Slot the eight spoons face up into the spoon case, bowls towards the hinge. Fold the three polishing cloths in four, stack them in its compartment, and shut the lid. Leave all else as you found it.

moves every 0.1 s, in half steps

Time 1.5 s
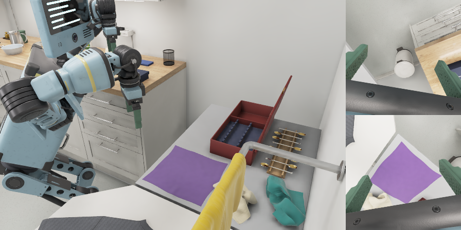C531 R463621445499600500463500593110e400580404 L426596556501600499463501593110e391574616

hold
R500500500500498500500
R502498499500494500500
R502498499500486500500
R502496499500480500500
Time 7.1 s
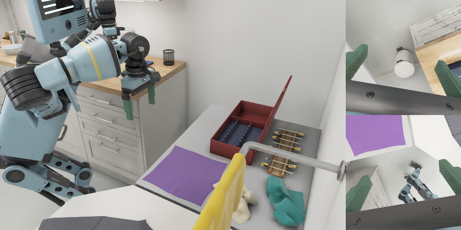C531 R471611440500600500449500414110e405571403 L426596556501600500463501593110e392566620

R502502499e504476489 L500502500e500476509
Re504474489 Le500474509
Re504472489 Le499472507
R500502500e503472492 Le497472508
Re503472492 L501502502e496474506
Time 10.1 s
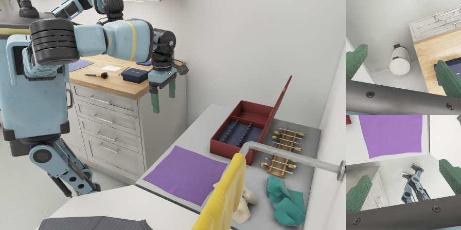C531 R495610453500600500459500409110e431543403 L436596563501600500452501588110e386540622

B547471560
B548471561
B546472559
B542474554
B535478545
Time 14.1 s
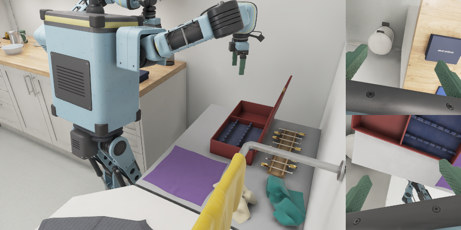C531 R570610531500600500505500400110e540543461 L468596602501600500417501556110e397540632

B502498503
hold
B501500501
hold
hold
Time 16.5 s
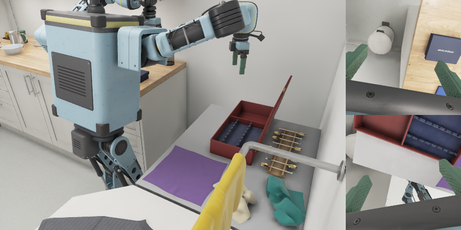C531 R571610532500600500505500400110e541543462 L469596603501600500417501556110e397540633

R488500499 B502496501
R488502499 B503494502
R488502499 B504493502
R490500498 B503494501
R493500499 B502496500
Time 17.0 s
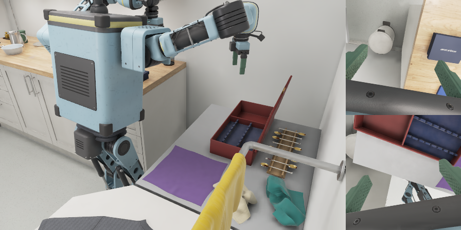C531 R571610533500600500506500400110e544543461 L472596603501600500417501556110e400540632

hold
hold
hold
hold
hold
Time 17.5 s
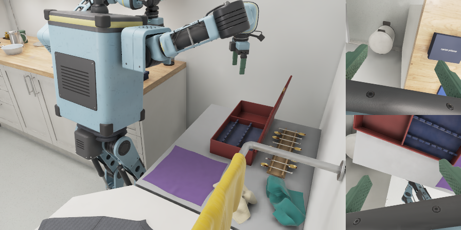C531 R571610532500600500506500400110e545543461 L472596603501600500417501556110e401540632

hold
hold
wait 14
R498500501 B500499500
R496500504 B500498500
R494500505 B500496500
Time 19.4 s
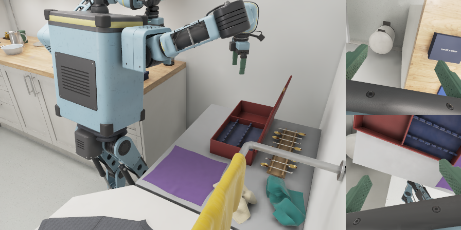C531 R571610533500600500506500400110e545542461 L472596602501600500417501556110e401540632

R490500507 B500494500
R488500508 B500492500
R487502511 B499491500
R484500513 B499489500
R480500514 B500488500
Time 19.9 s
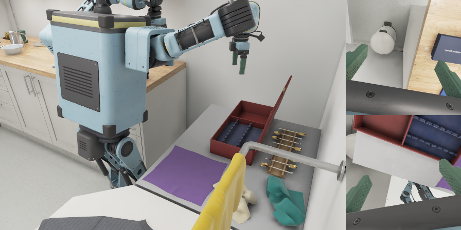C531 R571611533500600500506500400110e549541460 L475596600501600500417501556110e405540629

R479500515 B500487500
R479502517 B499486500
R478500518 B499485500
R475498517 B499485500
R475500517 B500485500
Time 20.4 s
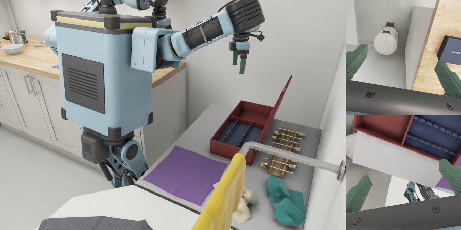C531 R571610532500600500506500400110e555538459 L482596595501600500417501556110e411540624

R474500520 B500484500
R475500521 B499484500
R476500519 B499484500
R474500515 B499485500
R476500519 B499485500
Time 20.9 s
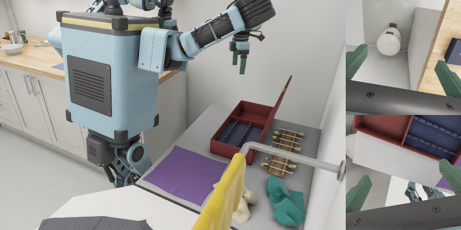C531 R571610532500600500506499400110e562534459 L489596590501600500417501556110e418540619

R478500518 B500486500
R479500517 B500487500
R481500516e495484516 B500488500
R482500513 B499489500
R483498511 B499490500
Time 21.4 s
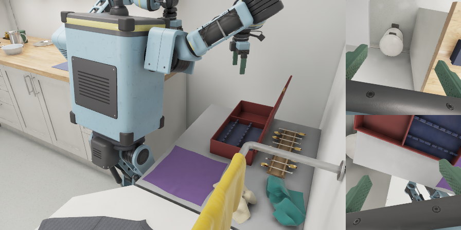C531 R571610533500600500506500400110e567531460 L495596586501600500417501556110e424540615

R485500510 B500491500
R488500508 B500493500
R494502505 B500495500
R494500505
B500499500
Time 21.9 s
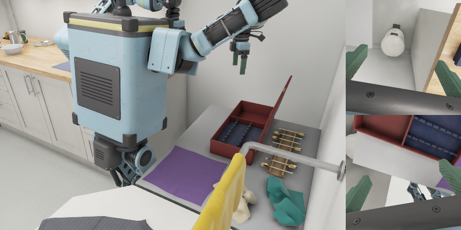C531 R571611532500600500506500400110e569530460 L498596584501600500417501556110e427540613

R498498501
hold
hold
hold
hold
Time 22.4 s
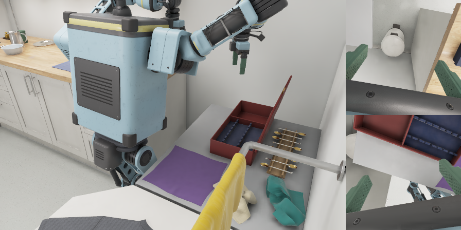C531 R571610532500600500506500400110e569530460 L498596584501600500417501556110e427540613

R502508499500504500500
R505520497500508500492
R511536495500514500500
R515548495500520500485
R519562493500526500500
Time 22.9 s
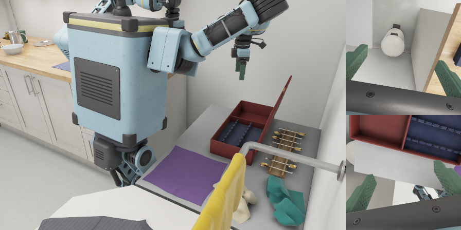C531 R573618531500600499495499400095e571532461 L498596584501600500417501556110e427540613

R521570494502528499492
R522576491502530499500
R522576491500532500491e515520526
R522574491500532500500e513516527
R521572492500530500493e516524528
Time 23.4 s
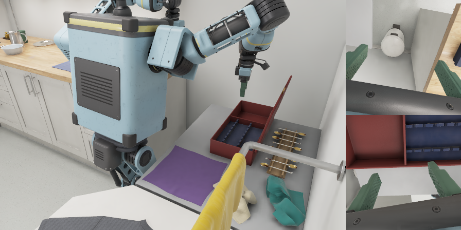C531 R580640529500600500464500407072e575538468 L498596584501600500417501556110e427540613

R520562495502526499500e515522521
R516556492500522500500e513520521
R513538496502516499500
R508522498502510499500
R502510499
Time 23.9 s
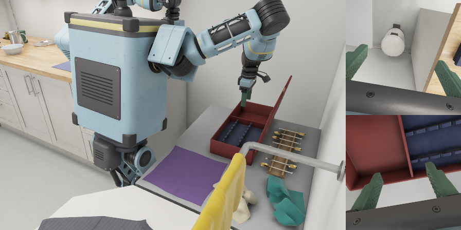C531 R583651528500600500449500414071e578543472 L498596584501600500417501556110e427540614

hold
hold
hold
R500504500
R501512497500500500485
R502522495
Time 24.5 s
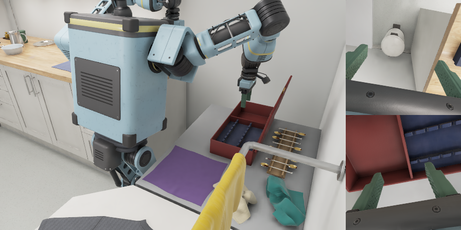C531 R583653527500600500449500414061e578543473 L498596584501600500417501556110e427540614

R502532495500502500479
R501542493
R503546492500500500487
R503544492
R502542495
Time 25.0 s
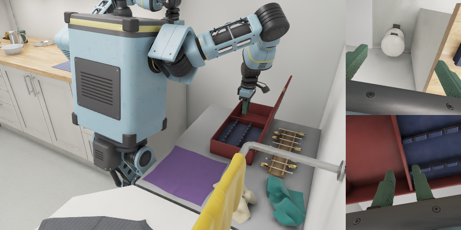C531 R584664525500600500448500414029e581549477 L498596584501600500417501556110e427540614

R501538497
R501534497e503516523
R499532498
R500530500
R499528498
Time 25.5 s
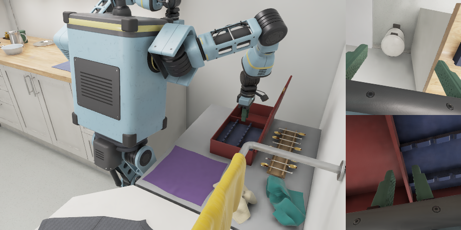C531 R584672525500600500448500414029e582554482 L498596584501600500417501556110e427540613

R501520502
R500514500
R499510498
hold
hold
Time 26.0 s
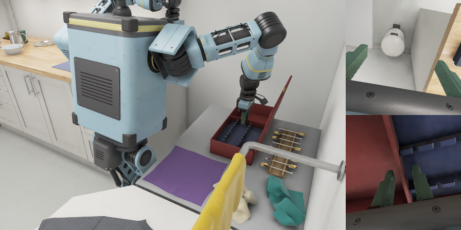C531 R584677525500600500448500414029e582557484 L498596584501600500417501556110e427540613

hold
R500500500500500500496
hold
R500500500500500500494
R500500500500500500493
hold
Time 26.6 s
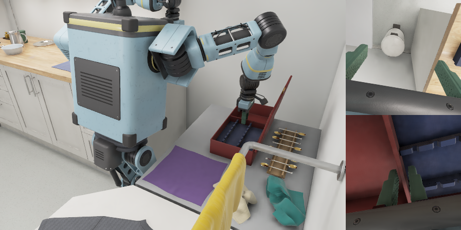C531 R584677525500600500448500414018e582557484 L498596584501600500417501556110e427540613

hold
R500500500500500500493
hold
hold
hold
R500500500500500500496
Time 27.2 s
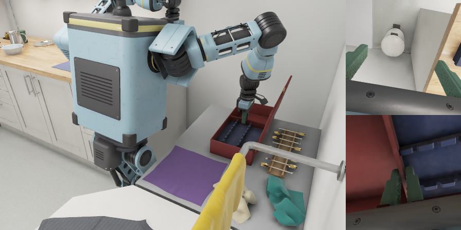C531 R584677525500600500448500414011e582557484 L498596584501600500417501556110e427540613

hold
hold
R500500500500500500500
R500500500500500500497
hold
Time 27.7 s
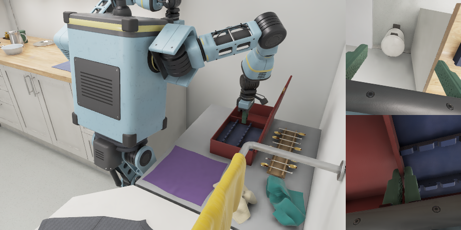C531 R584677525500600500449500414006e582557484 L498596584501600500417501556110e427540613

hold
R500500500500500500504
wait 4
R498500501
hold
R495500503
R493500504
R491500504
R490500507
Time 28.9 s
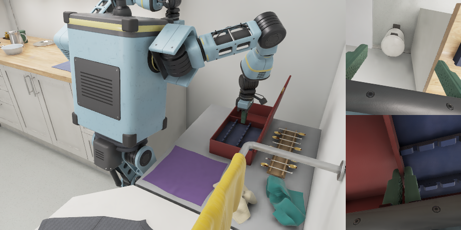C531 R583677525500600499449499414006e582557485 L498596584501600500417501556110e427540613

R490500507
R492498506
R494498505
R496498504
hold
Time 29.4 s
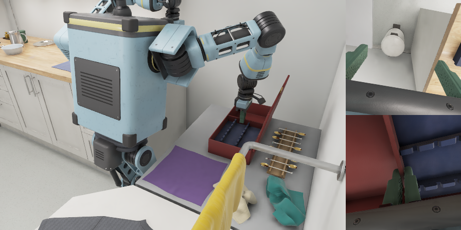C531 R581677526500600499449499414006e582556486 L498596584501600500417501556110e427540613

hold
R496498504
R492498506
R488498508
R485498510
R480498514
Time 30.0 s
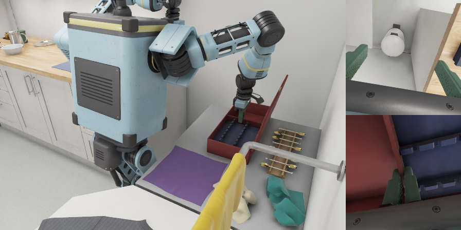C531 R580677527500600499450499414006e582556488 L498596584501600500417501556110e427540613

R477498516e499502507
R475498517e502506499
R477496516e502506499
R477496516
R477496516
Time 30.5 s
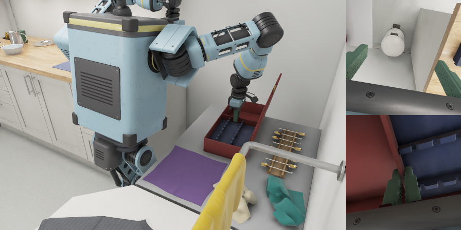C531 R575677530500600499450499414007e582557490 L498596584501600500417501556110e427540613

R475496517503502501504
R475496517
R477496516
R477496516e499504507
R480496514e504510498
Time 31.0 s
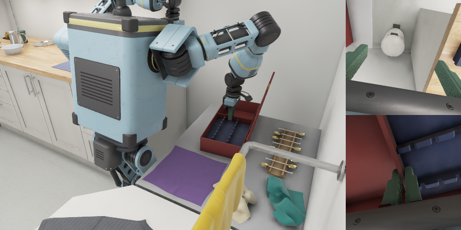C531 R569678533500600499450499413008e581558494 L498596584501600500417501556110e427540613

R484496513502504499504e503510496
R489496510e501504497
R492496506
R496496504
hold
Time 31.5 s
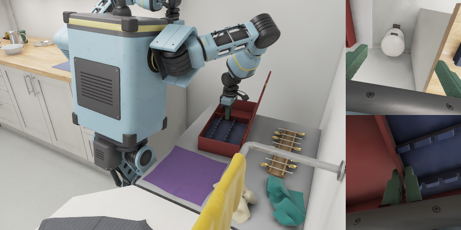C531 R565678536500600500449500414008e581559494 L498596584501600500417501556110e427540613

hold
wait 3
R501492502
hold
hold
hold
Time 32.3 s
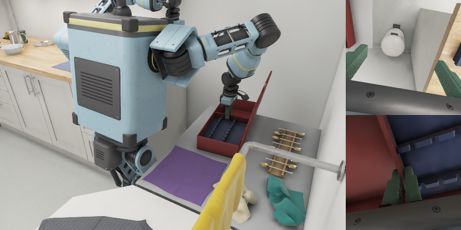C531 R565677536500600500449500414008e581559494 L498596584501600500417501556110e427540613

hold
hold
R500494500500500500510
R500494500500500500505
R497494499500502500500
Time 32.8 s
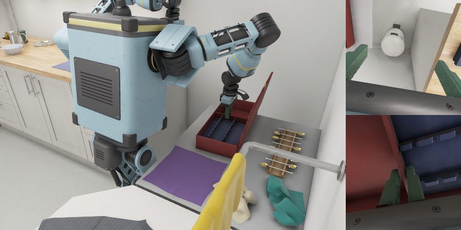C531 R565676536500600500449500414012e581559494 L498596584501600500417501556110e427540613

R498502496
R502502499500500500510
R502498499
R500490500500500500509
R500480500
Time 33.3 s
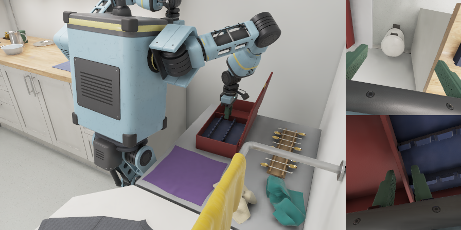C531 R565675536500600500449500414027e581558493 L498596584501600500417501556110e427540613

R499468498
R501456497
R503448492
R504444485
R503440474
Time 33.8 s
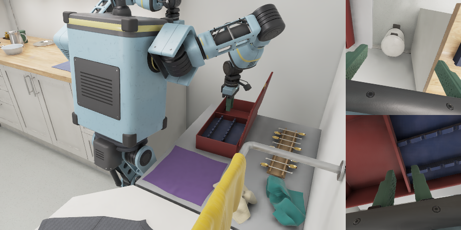C531 R566662533500600500449500414027e580550485 L498596584501600500417501556110e427540613

R505438464
R505438460
R505442460
R504452467
R503466479
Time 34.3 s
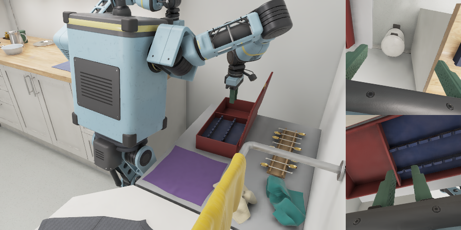C531 R567646524500600501449500414027e578544465 L498596584501600500417501556110e427540613

R501482488
hold
R502498499
hold
R500500500500502500500
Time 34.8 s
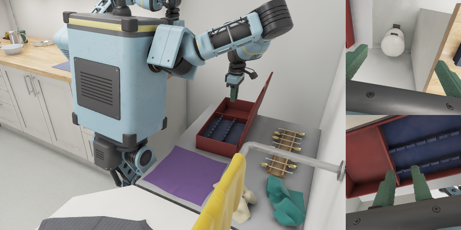C531 R567645523500600500449500414027e577543462 L498596584501600500417501556110e427540613

hold
hold
R501490502
R501478502
R501460502
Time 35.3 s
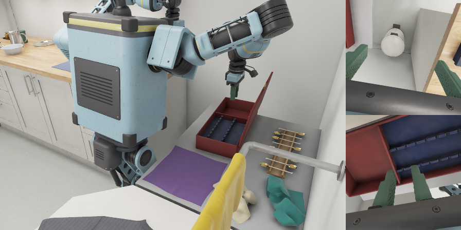C531 R567641523500600500449500414027e577543461 L498596584501600500417501556110e427540613

R501444502
R502430504
R503420505
R503414505
R503416505
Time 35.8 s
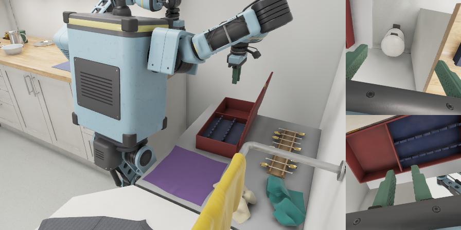C531 R568620524500600500449500414027e572537453 L498596584501600500417501556110e427540613

R502426504
R502438504
R504456503
R501472502
R501488502
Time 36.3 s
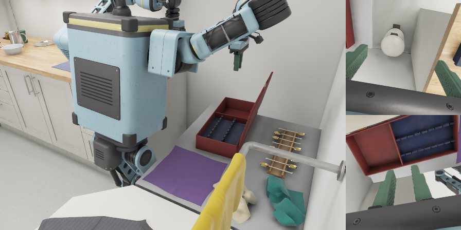C531 R568608525500600500449500414027e569533450 L498596584501600500417501556110e427540613

hold
hold
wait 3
R499502498
R499504498
hold
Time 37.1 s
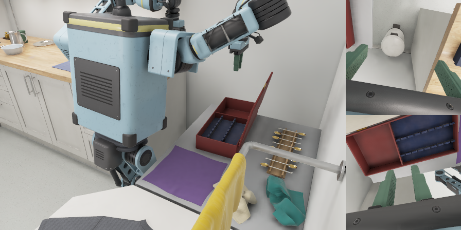C531 R568608525500600500449500414027e569533450 L498596584501600500417501556110e427540613

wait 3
R502500499
R507498496502502499500
R512496496502504499500e495496494
R515494495502504499500e494496492
R520492490502504499500e496502487
